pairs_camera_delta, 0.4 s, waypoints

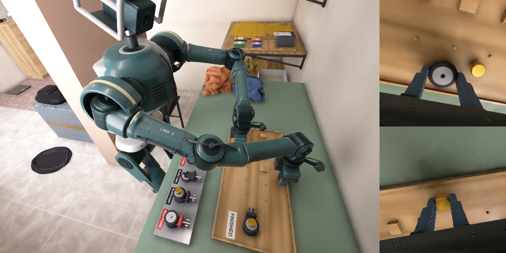R 360 208 712, 7 73 68, -20 68 -71, 25. L 227 101 845, 7 73 68, -27 67 -69, 49. Base. Camera 703, -7 -73 -68

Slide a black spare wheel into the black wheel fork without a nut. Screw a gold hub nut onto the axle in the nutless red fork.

R: position x=-108 y=-10 z=-56 rotation rx=+0.2 ry=-1.0 rz=-1.0 grip=-13 | L: position x=-99 y=-4 z=-76 rotation rx=+0.1 ry=+0.0 rz=+0.1 grip=-14 | base forward=+0 left=+0 turn_left=+0.0
